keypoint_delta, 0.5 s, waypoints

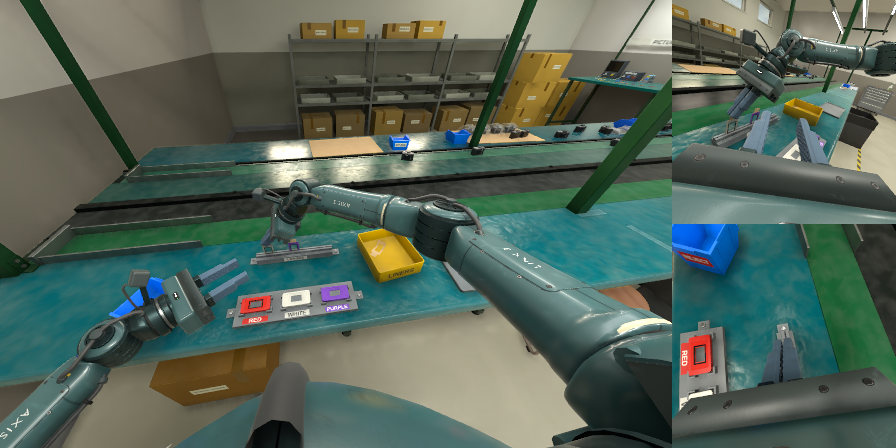R -197 442 453, -61 79 4, -15 -16 98, 1. L -209 381 297, 72 1 69, 69 0 -72, 37. Base. Head -10 40. Camera 534, 0 64 77, 100 0 0

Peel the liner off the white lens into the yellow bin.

R500492499501501496499499504 L501499500499503500500502500 B500500500
